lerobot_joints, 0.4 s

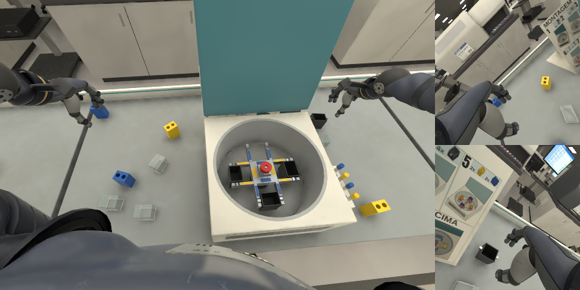R joints 92 42 -120 68 86 -30 28, 694 -322 144, -1 0 -100, 99 11 -1, 59, tips 15 10 125, 24 84 125, 7 84 126, -10 40 66, -21 39 60. L joints 79 108 -80 135 67 -59 44, 380 420 278, 0 0 -100, -99 -15 0, 50, tips 15 -14 125, 23 -79 126, 6 -79 126, -10 -40 66, -21 -39 60. Torso joints 748. Base. Camera 117 14 665, 51 11 -85, 21 -98 0
{"right_j1.pos": 92.4, "right_j2.pos": 42.5, "right_j3.pos": -120.0, "right_j4.pos": 67.7, "right_j5.pos": 85.6, "right_j6.pos": -30.4, "right_j7.pos": 27.9, "right_grip.pos": 61, "right_thumb_x.pos": 14.5, "right_thumb_y.pos": 10.0, "right_thumb_z.pos": 124.7, "right_index_x.pos": 24.1, "right_index_y.pos": 83.8, "right_index_z.pos": 125.1, "right_middle_x.pos": 6.6, "right_middle_y.pos": 83.8, "right_middle_z.pos": 125.5, "right_ring_x.pos": -9.8, "right_ring_y.pos": 40.0, "right_ring_z.pos": 66.0, "right_little_x.pos": -21.3, "right_little_y.pos": 38.8, "right_little_z.pos": 59.9, "left_j1.pos": 78.9, "left_j2.pos": 107.7, "left_j3.pos": -79.9, "left_j4.pos": 135.3, "left_j5.pos": 66.9, "left_j6.pos": -58.6, "left_j7.pos": 44.2, "left_grip.pos": 52, "left_thumb_x.pos": 14.8, "left_thumb_y.pos": -14.0, "left_thumb_z.pos": 124.5, "left_index_x.pos": 23.4, "left_index_y.pos": -79.2, "left_index_z.pos": 125.8, "left_middle_x.pos": 6.4, "left_middle_y.pos": -79.5, "left_middle_z.pos": 125.8, "left_ring_x.pos": -9.9, "left_ring_y.pos": -40.3, "left_ring_z.pos": 65.7, "left_little_x.pos": -21.4, "left_little_y.pos": -39.0, "left_little_z.pos": 59.7, "t1.pos": 748.0, "forward.pos": 0.0, "left.pos": 0.0, "turn_left.pos": 0.0}

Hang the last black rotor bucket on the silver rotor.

{"right_j1.pos": 86.8, "right_j2.pos": 36.9, "right_j3.pos": -119.0, "right_j4.pos": 59.5, "right_j5.pos": 89.5, "right_j6.pos": -26.7, "right_j7.pos": 22.7, "right_grip.pos": 62, "right_thumb_x.pos": 14.7, "right_thumb_y.pos": 10.3, "right_thumb_z.pos": 124.7, "right_index_x.pos": 24.0, "right_index_y.pos": 83.4, "right_index_z.pos": 125.1, "right_middle_x.pos": 5.8, "right_middle_y.pos": 83.8, "right_middle_z.pos": 125.5, "right_ring_x.pos": -9.8, "right_ring_y.pos": 40.0, "right_ring_z.pos": 66.0, "right_little_x.pos": -21.1, "right_little_y.pos": 38.9, "right_little_z.pos": 60.0, "left_j1.pos": 78.8, "left_j2.pos": 107.7, "left_j3.pos": -80.0, "left_j4.pos": 135.3, "left_j5.pos": 66.8, "left_j6.pos": -58.5, "left_j7.pos": 44.3, "left_grip.pos": 53, "left_thumb_x.pos": 14.8, "left_thumb_y.pos": -14.1, "left_thumb_z.pos": 124.5, "left_index_x.pos": 23.4, "left_index_y.pos": -79.1, "left_index_z.pos": 125.8, "left_middle_x.pos": 6.3, "left_middle_y.pos": -79.5, "left_middle_z.pos": 125.8, "left_ring_x.pos": -9.9, "left_ring_y.pos": -40.3, "left_ring_z.pos": 65.6, "left_little_x.pos": -21.2, "left_little_y.pos": -39.0, "left_little_z.pos": 59.7, "t1.pos": 749.2, "forward.pos": 0.0, "left.pos": 0.0, "turn_left.pos": 0.0}
